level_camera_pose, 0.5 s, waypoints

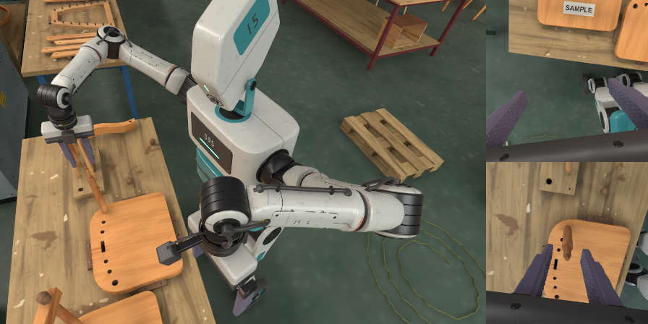R -460 781 665, -1 100 0, 92 1 38, 44. L 6 592 223, 0 100 0, -62 0 78, 128. Base. Camera 1111, 7 74 67, 100 -9 0
R385695416499600500592501538044 L501648306500600500438500578128 B500500500

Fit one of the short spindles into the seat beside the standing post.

R370692441499600500593501537030
